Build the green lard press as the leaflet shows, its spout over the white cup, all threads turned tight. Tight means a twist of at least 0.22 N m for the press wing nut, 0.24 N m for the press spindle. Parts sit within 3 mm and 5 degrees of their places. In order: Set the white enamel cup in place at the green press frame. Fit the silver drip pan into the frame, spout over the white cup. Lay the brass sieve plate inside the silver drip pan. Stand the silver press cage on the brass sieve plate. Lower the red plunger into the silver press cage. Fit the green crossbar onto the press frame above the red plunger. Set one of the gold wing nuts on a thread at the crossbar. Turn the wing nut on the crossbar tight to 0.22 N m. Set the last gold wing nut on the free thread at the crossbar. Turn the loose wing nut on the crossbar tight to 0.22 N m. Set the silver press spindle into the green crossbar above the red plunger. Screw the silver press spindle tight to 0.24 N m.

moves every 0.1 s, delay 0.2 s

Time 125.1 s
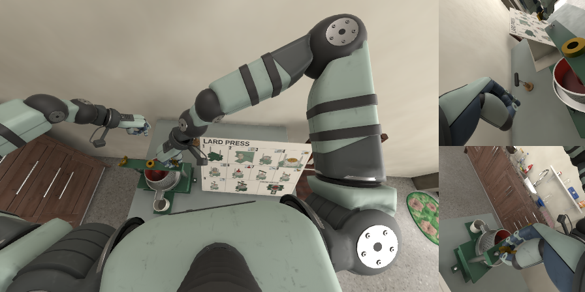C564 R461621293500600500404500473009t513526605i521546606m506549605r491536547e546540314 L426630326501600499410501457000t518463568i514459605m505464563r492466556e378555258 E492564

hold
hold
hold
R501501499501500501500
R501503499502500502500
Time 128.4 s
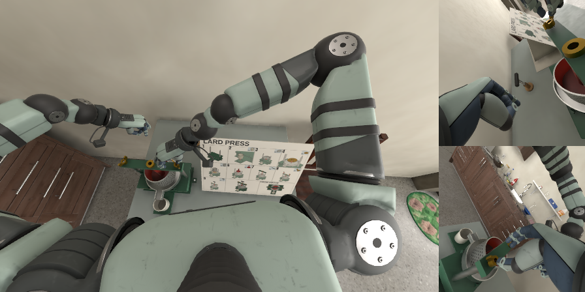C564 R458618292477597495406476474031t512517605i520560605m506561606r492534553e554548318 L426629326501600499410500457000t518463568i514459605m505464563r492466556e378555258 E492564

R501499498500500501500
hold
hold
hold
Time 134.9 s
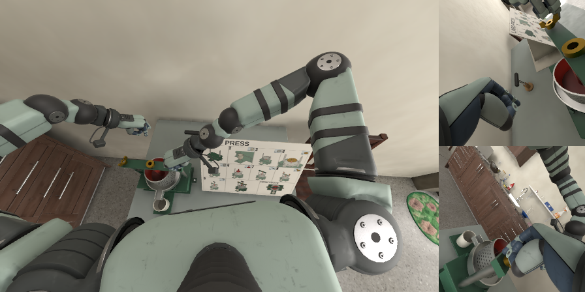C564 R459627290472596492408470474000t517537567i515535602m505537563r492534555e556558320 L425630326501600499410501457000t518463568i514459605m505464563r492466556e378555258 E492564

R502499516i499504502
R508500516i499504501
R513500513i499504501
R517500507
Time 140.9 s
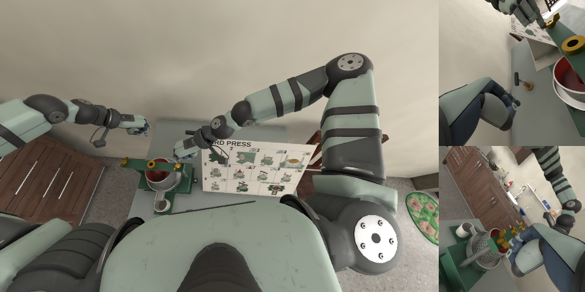C564 R467626297471595494408470475000t517537567i513554608m505537563r492534555e568557317 L427630325501600499410501457000t518463568i514459605m505464563r492466556e380555257 E492564

Ri503474490
Ri505476490
Ri505475489
Ri505475489
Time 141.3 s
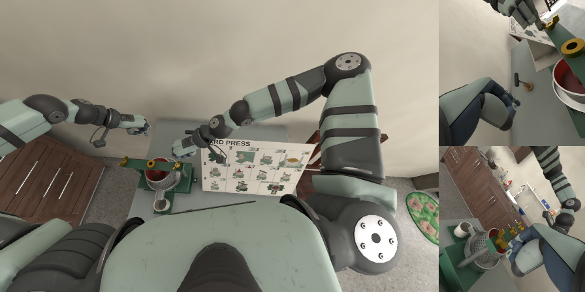C564 R465626299470595494408470476000t517537567i513547606m505537563r492534555e566557319 L427629325501600499410501457000t518463568i514459605m505464563r492466556e379555258 E492564

R507500496i505475488
R503500499500499500500i505475488
R499500502i506474487
R496498504i505476487
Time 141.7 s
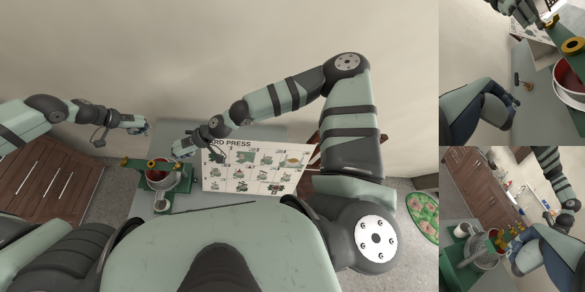C564 R465626299470595494408470476000t517537567i514543605m505537563r492534555e566557318 L427630325501600499410501457000t518463568i514459605m505464563r492466556e380555258 E492564

R492495505i500499499
R493489503i499507503
R496484501i498511505
R499483499i499507504
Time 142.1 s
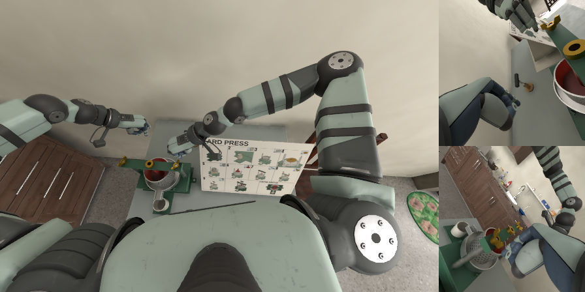C564 R460625301471595494408470475000t517536568i516529600m505537563r492534555e561557319 L425629326501600499410500457000t518463568i514459605m505464563r492466556e377555258 E492564

R501485498i499506502
R503491499
Ri499501500
hold
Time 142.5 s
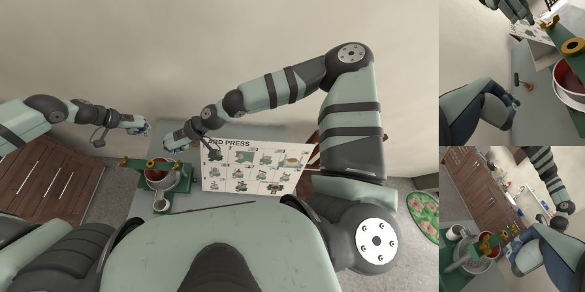C564 R460619301471595494408470475000t517537567i515538604m505537563r492534555e562552318 L426630326501600499410501457000t518463568i514459605m505464563r492466556e378555258 E492564

R500500499
Ri499504501 Li500499500
Lt500500509i499490502m500500505
Lt498511528i500475504m499496521
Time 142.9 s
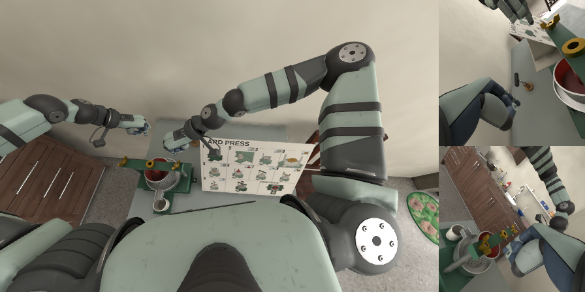C564 R460618301471595494408470475000t517537567i515537604m505537563r492534555e562552318 L425630326501600499410501457000t518463568i514459605m505464563r492466556e378555258 E492564

R502499499i500501501 Lt496533536i501461502m499470539
Lt496543527i504462499m500450536
Lt497538511m501452521
Ri500501500 Lt498522500i502485496m501473504
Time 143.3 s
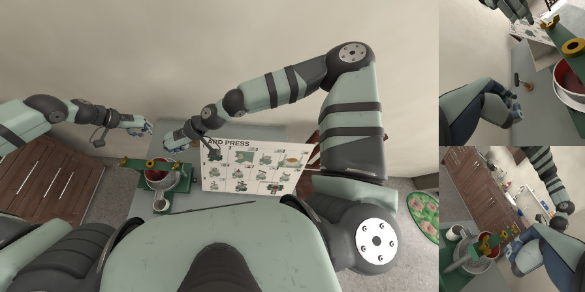C564 R460618301471595494408470475000t517537567i515539604m505537563r492534555e562552318 L426630326501600499410501457025t515479600i515432608m505452593r492466556e378555258 E492564

Lt499510498i503493498m501488500
hold
hold
hold
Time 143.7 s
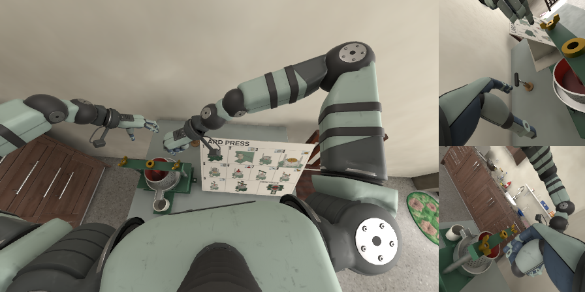C564 R460618301471595494408470475000t517537567i515540604m505537563r492534555e562552318 L426630326501600499410501457081t513509603i518413605m505412605r492466556e378555258 E492564

hold
Li500499500
R502497499 L504500500500499500500t500493502i500502501m500502500
R505488500 L511501504499495499500t500489502i500506501m500506500
R512480503500500499500 L520503508498491499500t500487501i500509501m500509500
R526477507501500497500 L527505512496486498500t500488500i500510500m500511500
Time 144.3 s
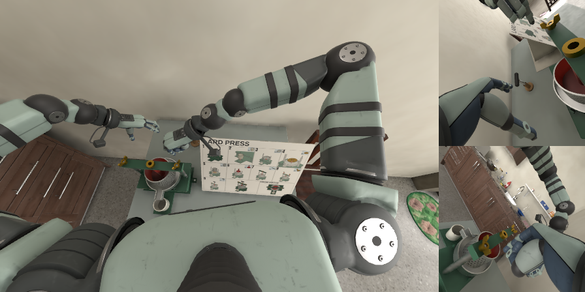C564 R460618301471595494408470475000t517537567i515540604m505537563r492534555e562552318 L426630326501600499410501457081t512510603i520412605m506411605r492466556e378555258 E492564

R540480510501500497500e536488486 L530506514495481497500t500491500i500510500m500511500
R551486514501500496500e545493482 L532507514495478495500t500491500i500510500m500511500
R558491517501500494500e547495478 L532508514495476494500i500511500m500511500
R561495518501500493500 L529508513495475494500t500494500i500503500m500505500
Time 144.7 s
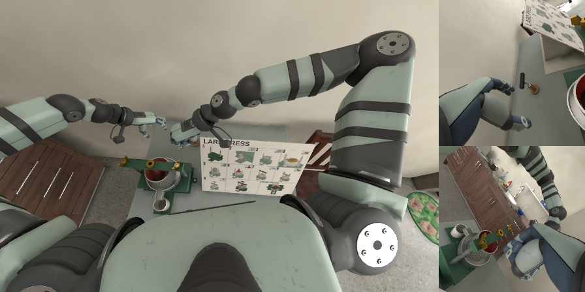C564 R471609304474596495407473475000t517537567i515540604m505537563r492534555e573545313 L436632331505600494421500439059t513495605i520424606m506422605r492466556e382555265 E492564

R561499518501499493500 L528508512496475494500i500503500m500505500
R561502518502499493500 L528510512496475493500t500499500m500501500
R562503518502500492500 L527511512497475492500t501487498i500508499m500507498r500500498
R562503518502500492500 L526513512498477493500t500499500i500501500m500502500r499500500
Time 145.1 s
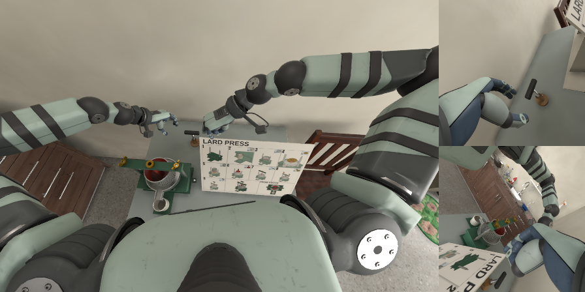C564 R496607312482598496405482475000t517537567i515540604m505537563r492534555e592544302 L449636337516598490448500415044t513488605i520432606m506432606r492466556e385557274 E492564

R560504518501500493500e522505479 L525515511499480494500t500501500i500501500e517515521
R557505518501500494500e516506483 L521518509499483494500r500500501
R551506516501500494500e512504487 L515518506500487495500
R543507514501500495500 L508516503500492498500
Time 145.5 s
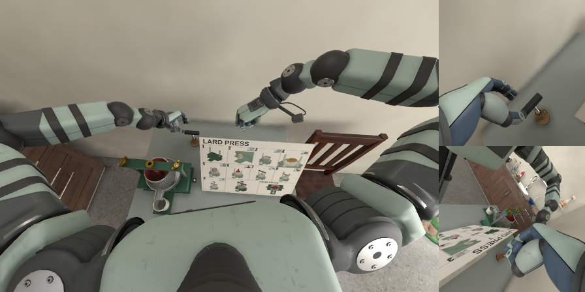C564 R520608320491600499404491474000t517537567i515540604m505537563r492534555e605545291 L460641342528596493476500403034t513482604i520436605m506436605r491467555e392562283 E492564

R534508510501500496500 L502512500500497499500
R523510507501500497500 L499507499
R513509503 L498503499
R506505501
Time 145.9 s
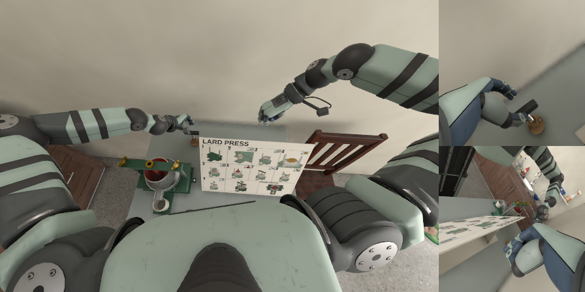C564 R542612327498600500403498474000t517537567i515540604m505537563r492534555e609547285 L465649344534594497492500400039t513486605i520435606m506435606r492466556e395567287 E492564

hold
hold
hold
hold
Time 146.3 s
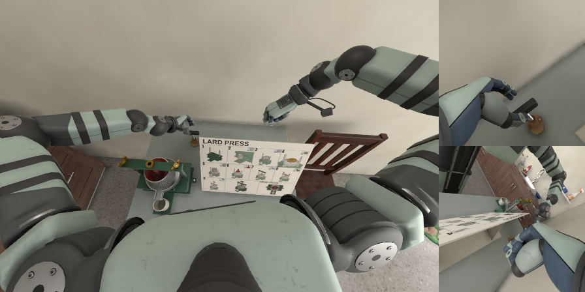C564 R546614328499600500403499474000t517537567i515540604m505537563r492534555e610548285 L465650345534594497492500400039t513486605i520435606m506435606r492466556e395568287 E492564

hold
R497499499 L498499499
hold
R498499498
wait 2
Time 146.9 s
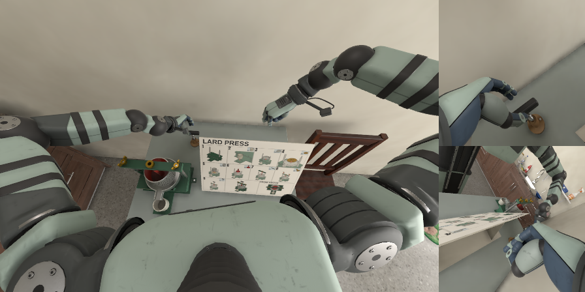C564 R545614328500600500403500474000t517537567i515540604m505537563r492534555e609548285 L465650345534594497492500400039t513486605i520435606m506435606r492466556e395568287 E492564

L502505498501499500500t500498500i500502500m500502500
L503510498t500494500i500505500m500505500
L501514499500499500500i500506500m500506500
L500514500t500495500i500506500m500506500
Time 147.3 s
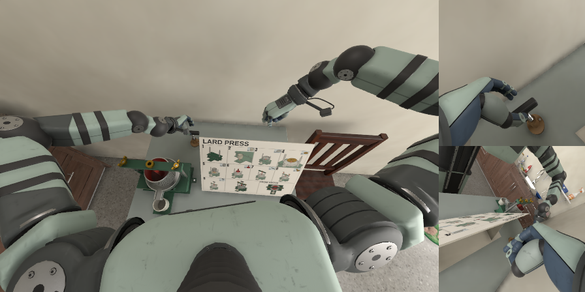C564 R545614328500600500403500474000t517537567i515540604m505537563r492534555e609548285 L465651344534594498493500400037t513486605i520436606m506436606r492466556e395568288 E492564

L500513499t500495500i500506500m500506500
L500510499t500496500i500506500m500506500
L499506499t500495500i500506500m500506500
Lt500495500i500506500m500506500
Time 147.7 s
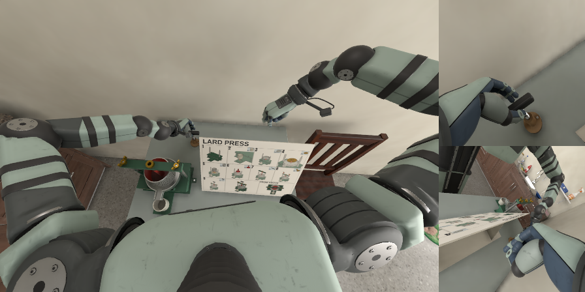C564 R545614328500600500403500474000t517537567i515540604m505537563r492534555e609548285 L466657344534594498494500400024t513479605i520443606m506443606r492466556e397572289 E492564

L500500498t500495500i500506500m500506500
Lt500499500i500503500m500502500
Lt500493498i500503499m500503498r500500499
L499500499t501487496i499505498m499504497r500500498
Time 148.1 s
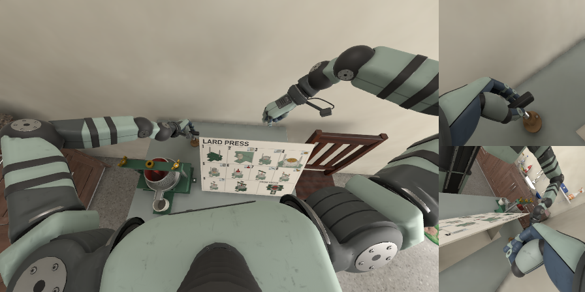C564 R545614328500600500403500474000t517537567i515540604m505537563r492534555e609548285 L466658345534594498494500400016t513476605i520448606m506448606r492466556e397573289 E492564

Lt501483494i499506497m499506496r500500497
Lt501485495i499507497
L500494499t501485495i499509497m500508497r500500498
L500485499r500500498
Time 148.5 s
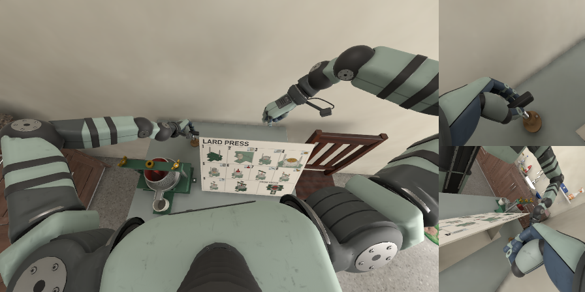C564 R545614328500600500403500474000t517537567i515540604m505537563r492534555e609548285 L466658344534594498494500400014t513475604i520449606m505448605r492466554e397573289 E492564

L499473498500501500500r500500498
L498463497500503500500
L495456491500510500500t502485496r500500498e487477485
L490454481500519500500
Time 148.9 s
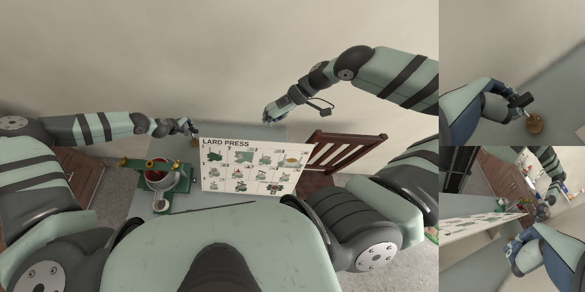C564 R545614328500600500403500474000t517537567i515540604m505537563r492534555e609548285 L465651344534594497493500400013t512475604i521449605m506448605r492466551e396569288 E492564

L485456474500527500500
L482458470500532500500t503484495r500499498
L482461469500534500500
L483464470500534501500
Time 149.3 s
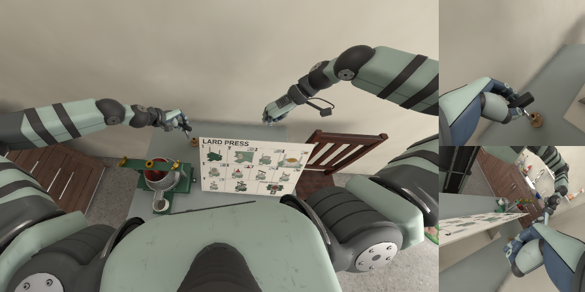C564 R545614328500600500403500474000t517537567i515540604m505537563r492534555e609548285 L461631336532594488463501407013t512475605i521450605m506449605r492466549e388559278 E492564

L484467472499535501500
L485469472499535500500r500499499e500486492
L485469471499535500500e502485495
L484469469500535500500
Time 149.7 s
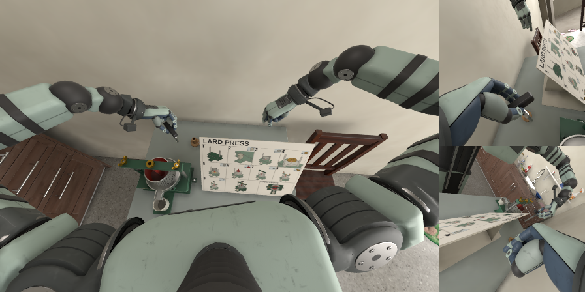C564 R545614328500600500403500474000t517537567i515540604m505537563r492534555e610548286 L454618325523594476426500432013t513475605i521450605m506449605r492465548e383551268 E492564

L483468468500534500500
L483468467500533500500
L483471467499530501500
L483475467499526501500
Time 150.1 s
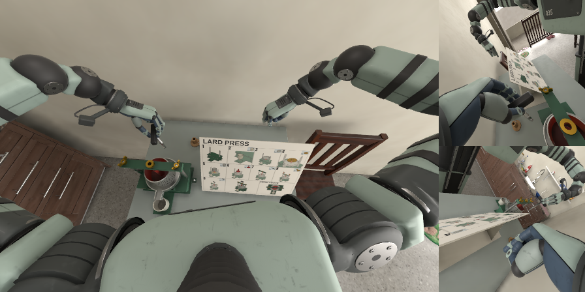C564 R545614328500600500403500474000t517537567i515540604m505537563r492534555e610548285 L446603310507594467401501483013t513475605i521450605m506449605r492464547e385544265 E492564

L485483471500520500500
L487492476500515500500
L491502484499509501500
L496509492499504501500
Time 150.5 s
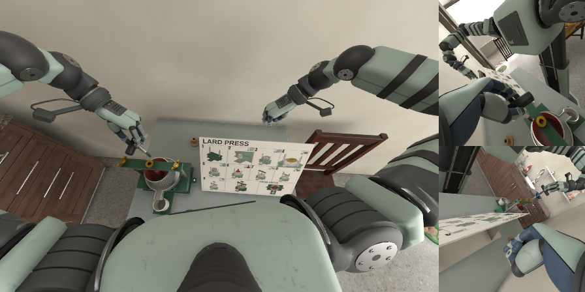C564 R545614328500600500403500474000t517537567i515540604m505537563r492534555e609548286 L438594297495594467402501518013t513475605i521450605m506449605r492464547e388533260 E492564

L499509498500502500500
L499505499500501500500
L500502499
hold
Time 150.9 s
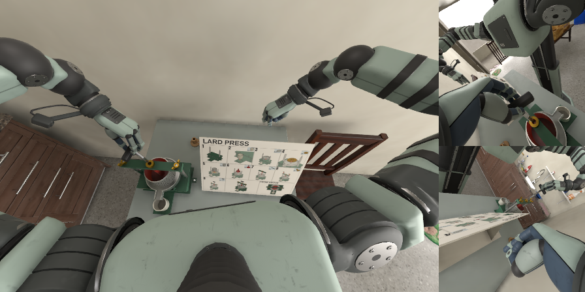C564 R545614328500600500403500474000t517537567i515540604m505537563r492534555e609548286 L437597295493594467403501524013t513475605i521450605m506449605r492464547e390531260 E492564

L500499498
hold
hold
L500501499
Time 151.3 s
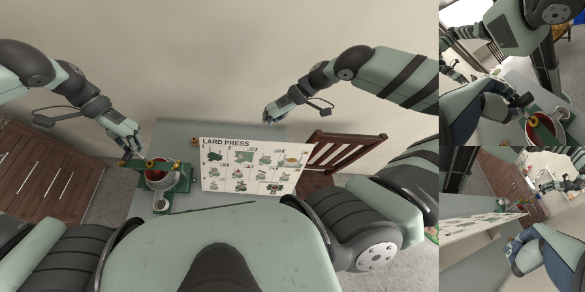C564 R545614328500600500403500474000t517537567i515540604m505537563r492534555e609548286 L436598295492594467403501524013t513475605i521450605m506449605r492464547e390531260 E492564

R500500499 L501503498501500500500
L501504497
L500504497
L500505498
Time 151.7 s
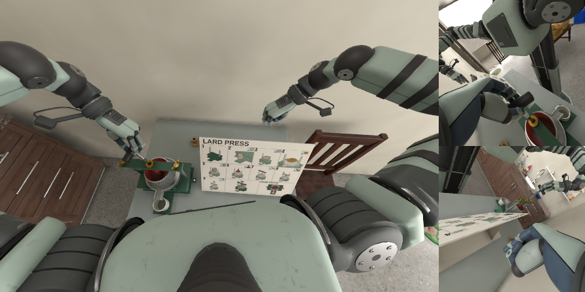C564 R545614328500600500403500474000t517537567i515540604m505537563r492534555e609548285 L437599294492594468403500524013t513475605i521450605m506449605r492464547e389532260 E492564

L500505498
L500505499t504484495i498508497r500499500
L500505499
L500505499
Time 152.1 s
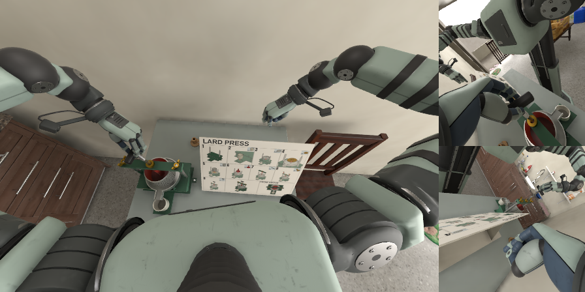C564 R545614328500600500403500474000t517537567i515540604m505537563r492534555e609548286 L437601294492594468403500524013t513475605i521450605m506449605r492464547e389533260 E492564

L500504499e499505504
L500504498
L500505498t501484495i498509497m499506498
L500505499
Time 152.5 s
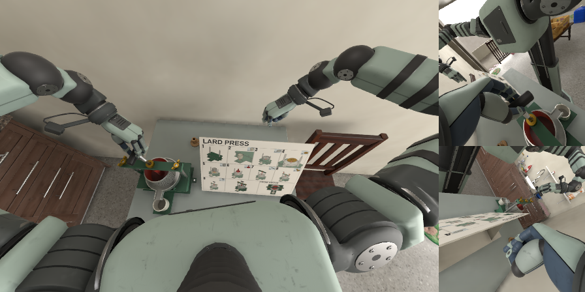C564 R545614328500600500403500474000t517537567i515540604m505537563r492534555e609548286 L437603294492594468403500524013t515475605i520449605m506450605r492464547e388534261 E492564

L500505499
L500505499
L500504499
L500504499
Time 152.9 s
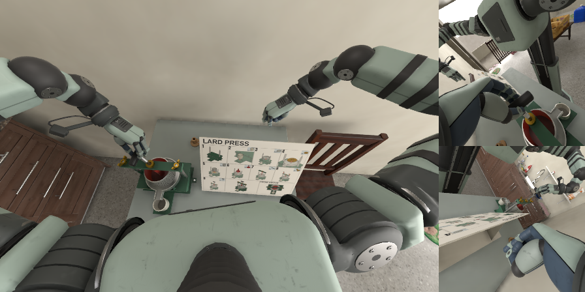C564 R545614328500600500403500474000t517537567i515540604m505537563r492534555e609548286 L437606294492594468403500524013t514475605i520449605m505450606r492464547e388535262 E492564

L500505499
L500505498
L500505498
L500505499
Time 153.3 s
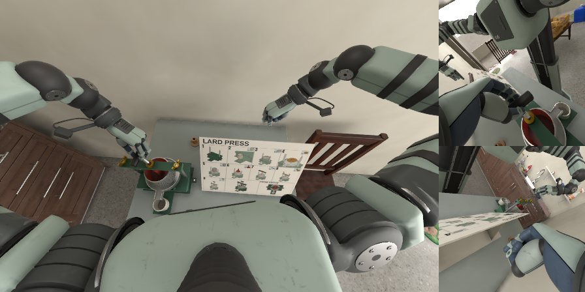C564 R545614328500600500403500474000t517537567i515540604m505537563r492534555e609548286 L437608294492594468403500524013t514475605i520449605m505450606r492464547e387536263 E492564

L500505499
L500504499t500484494
L500503499
hold
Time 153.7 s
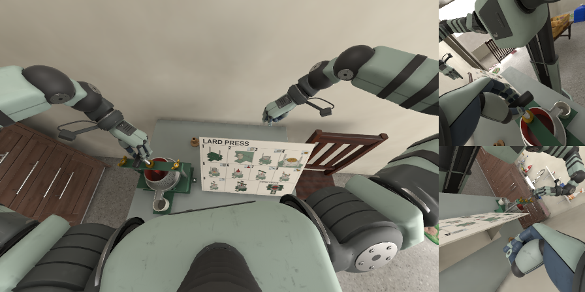C564 R545614328500600500403500474000t517537567i515540604m505537563r492534555e609548286 L437610294492594468403500524013t514475605i520449605m505450606r492464547e387537263 E492564

L499500499
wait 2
L499501499t500492498i499505499m500504499
Lt500499500i500501500m500501500
Lt500501500i500499500m500499500
L500498499
L501490498t500501500i500499500m500499500
L502483497502500498500i500499500m500499500
